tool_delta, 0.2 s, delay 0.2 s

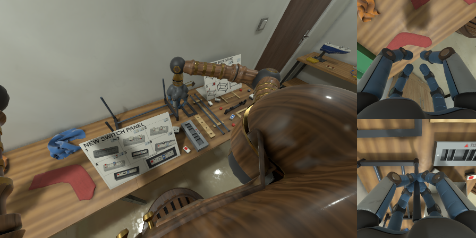R -6 581 572, -1 100 -1, -29 -2 -96, 6, tips 0 -12 179, 13 0 178, 0 13 180, -13 0 179. L -812 386 -22, 0 100 0, 85 0 53, 30, tips 0 25 179, 25 0 179, 0 -25 179, -25 0 179. Base. Head -32 51. Camera 1535, 0 78 62, 100 0 0

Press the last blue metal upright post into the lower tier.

R500501496500500500494t500519489i476500484m500471482r526500483 L500500500500500500499t500499499i500500500m500500500r500500500 B500500500
